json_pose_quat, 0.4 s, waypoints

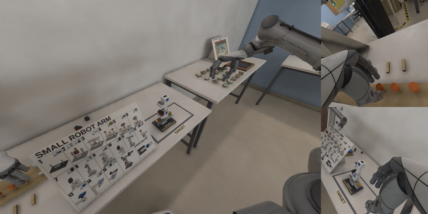R 622 -431 351, -9 25 -96, 50 85 18, 38, tips 14 23 134, 25 78 135, 7 77 136, -11 43 72. L 428 544 72, -2 -4 -100, 50 87 -4, 26, tips 15 -29 135, 26 -72 136, 7 -72 136, -11 -43 71. Base. Camera 138 -17 634, 74 -15 -66, -20 -98 0
{"right": {"position": [0.622, -0.431, 0.351], "rotation": [0.079, -0.249, -0.959, -0.112], "gripper": 0.038, "thumb": [0.014, 0.023, 0.134], "index": [0.025, 0.078, 0.135], "middle": [0.007, 0.077, 0.136], "ring": [-0.011, 0.043, 0.072]}, "left": {"position": [0.428, 0.544, 0.072], "rotation": [0.007, -0.258, -0.966, 0.020], "gripper": 0.026, "thumb": [0.015, -0.029, 0.135], "index": [0.026, -0.072, 0.136], "middle": [0.007, -0.072, 0.136], "ring": [-0.011, -0.043, 0.071]}, "base": [0.000, 0.000, 0.000]}

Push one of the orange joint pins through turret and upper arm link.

{"right": {"position": [0.621, -0.431, 0.352], "rotation": [0.079, -0.249, -0.959, -0.113], "middle": [0.007, 0.078, 0.136], "ring": [-0.011, 0.043, 0.071]}, "left": {"position": [0.428, 0.543, 0.057], "rotation": [0.006, -0.258, -0.966, 0.019], "gripper": 0.012, "thumb": [0.016, -0.038, 0.135], "index": [0.026, -0.064, 0.136], "middle": [0.007, -0.065, 0.136]}}
